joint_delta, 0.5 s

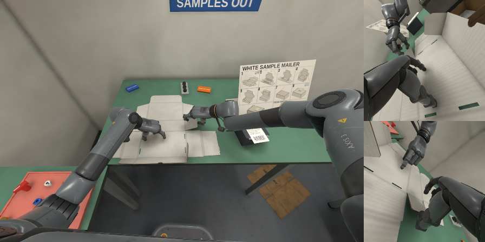R joints 78 40 -121 74 46 25 28, 644 -30 39, 23 28 -93, 17 93 32, 30, tips 17 14 109, 27 78 109, 6 44 75, -13 40 67. L joints 12 27 -17 100 56 -73 -54, 546 163 19, 11 1 -99, -27 96 -2, 56, tips 17 4 124, 28 -95 125, 6 -44 75, -13 -40 67. Torso joints 678. Base. Head 3 50. Camera 137 2 649, 64 3 -77, 5 -100 0

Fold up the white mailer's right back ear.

R443498595503539546438497t501503498i500500500m500500500r500500500 L506499493485495501498501t499499499i500497499m500500500r500500500
